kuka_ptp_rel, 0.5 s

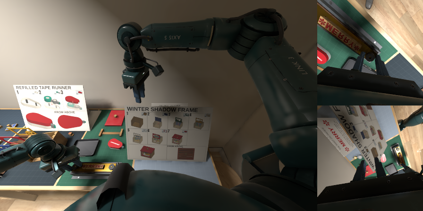R joints 111 22 -100 93 -70 87 13, 452 -51 342, 0 0 -100, -83 56 0, 26. L joints 63 65 -91 109 70 -70 -121, 384 304 63, 0 0 -100, -19 98 0, 31. Torso joints 496. Base. Head -17 43. Camera 108 -24 609, 70 -21 -68, -29 -96 0

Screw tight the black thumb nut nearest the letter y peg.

L: PTP_REL {A1 -3.28, A2 0.06, A3 3.99, A4 -0.04, A5 -0.86, A6 -1.20, A7 59.67}
